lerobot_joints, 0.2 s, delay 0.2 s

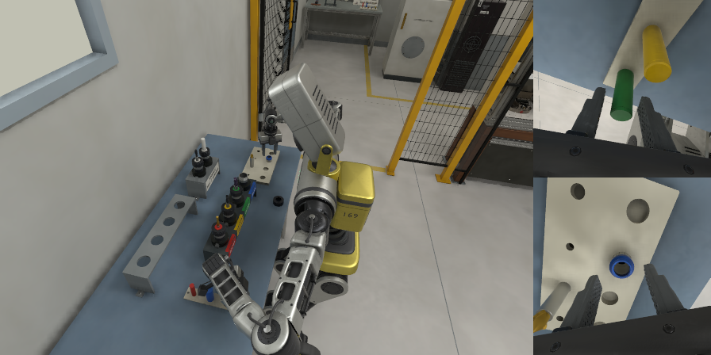R joints 109 100 -119 113 -97 82 -105, 302 -468 73, 0 0 -100, -88 -48 0, 51. L joints 84 85 -106 129 -87 86 -126, 219 317 51, -37 -7 -93, 19 -98 0, 40. Torso joints 391. Base. Camera 84 749 980, 14 -74 -66, -98 -21 3
{"right_j1.pos": 109.4, "right_j2.pos": 100.1, "right_j3.pos": -119.2, "right_j4.pos": 112.8, "right_j5.pos": -96.9, "right_j6.pos": 82.0, "right_j7.pos": -104.8, "right_grip.pos": 47, "left_j1.pos": 83.7, "left_j2.pos": 85.0, "left_j3.pos": -106.4, "left_j4.pos": 129.3, "left_j5.pos": -86.6, "left_j6.pos": 85.7, "left_j7.pos": -125.8, "left_grip.pos": 36, "t1.pos": 390.8, "forward.pos": 0.0, "left.pos": 0.0, "turn_left.pos": 0.0}

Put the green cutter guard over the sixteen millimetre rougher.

{"right_j1.pos": 109.4, "right_j2.pos": 100.1, "right_j3.pos": -119.3, "right_j4.pos": 112.8, "right_j5.pos": -96.9, "right_j6.pos": 82.0, "right_j7.pos": -104.8, "right_grip.pos": 47, "left_j1.pos": 83.5, "left_j2.pos": 84.9, "left_j3.pos": -106.5, "left_j4.pos": 129.2, "left_j5.pos": -86.9, "left_j6.pos": 85.3, "left_j7.pos": -125.7, "left_grip.pos": 9, "t1.pos": 390.8, "forward.pos": -0.1, "left.pos": -0.1, "turn_left.pos": 0.0}
